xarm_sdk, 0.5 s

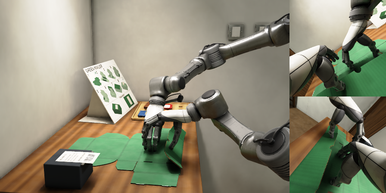R 642 -35 18, 2 1 -100, 17 98 1, 82, tips 11 3 134, 25 100 135, 6 102 135, -11 100 131. L 624 55 67, 41 0 -91, -91 2 -41, 82, tips 10 -1 133, 25 -99 135, 7 -99 135, -11 -100 131. Base. Camera 538 1118 463, 12 -97 -22, -99 -12 -1
right.set_servo_cartesian([641.6, -35.1, 17.9, 179.3, 1.1, 170.0])
right.set_gripper_position(668)
right.move_thumb(10.8, 3.1, 133.7)
right.move_index(24.8, 99.6, 134.9)
right.move_middle(6.0, 101.9, 135.3)
right.move_ring(-11.3, 100.2, 131.3)
left.set_servo_cartesian([623.8, 55.3, 67.4, -155.9, 0.2, -90.9])
left.set_gripper_position(673)
left.move_thumb(10.5, -0.6, 133.3)
left.move_index(24.8, -98.7, 135.2)
left.move_middle(6.6, -99.1, 135.0)
left.move_ring(-11.3, -100.2, 131.3)
base.move(0.0, 0.0, 0.0)

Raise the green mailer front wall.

right.set_servo_cartesian([639.9, -36.8, 7.7, 179.8, 0.2, 170.2])
right.set_gripper_position(660)
right.move_thumb(10.8, 2.1, 133.9)
right.move_index(24.7, 98.8, 134.7)
right.move_middle(8.3, 97.7, 135.8)
right.move_ring(-11.3, 99.5, 131.3)
left.set_servo_cartesian([633.4, 57.0, 52.1, -154.9, 0.3, -90.8])
left.set_gripper_position(554)
left.move_thumb(12.4, -12.1, 134.3)
left.move_index(24.8, -98.9, 135.3)
left.move_middle(6.6, -99.2, 135.0)
left.move_ring(-11.3, -99.4, 131.3)
base.move(0.0, -0.1, 0.0)
